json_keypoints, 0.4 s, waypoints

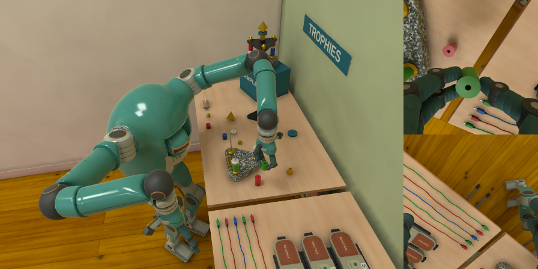R 432 -382 307, 0 1 -100, -99 14 0, 126, tips 0 -75 146, 12 74 147, -12 74 147. L 510 83 183, 0 0 -100, 91 -41 0, 17, tips 0 17 145, 12 -18 147, -12 -18 146. Base. Camera 791 -642 1056, -47 58 -66, 83 54 -11
{"right": {"points": [432.0, -383.3, 427.2, 504.7, -392.7, 307.3, 360.0, -372.1, 307.0], "thumb": [0.0, -74.9, 145.6], "index": [11.5, 73.6, 146.7], "middle": [-11.5, 73.6, 146.7]}, "left": {"points": [510.1, 83.1, 303.3, 527.3, 75.6, 183.3, 493.4, 91.0, 183.3], "thumb": [0.0, 16.7, 145.1], "index": [11.5, -17.6, 146.5], "middle": [-11.5, -17.6, 146.1]}, "base": [0.0, 0.0, 0.000]}

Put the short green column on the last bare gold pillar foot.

{"right": {"points": [432.2, -383.4, 427.4, 504.9, -392.7, 307.6, 360.2, -372.2, 307.2]}, "left": {"points": [488.9, 57.9, 342.0, 498.9, 53.5, 222.0, 478.4, 62.8, 222.1], "thumb": [0.0, 4.4, 140.4], "index": [11.5, -7.6, 143.5], "middle": [-11.5, -9.8, 143.6]}, "base": [-0.1, 0.0, 0.000]}
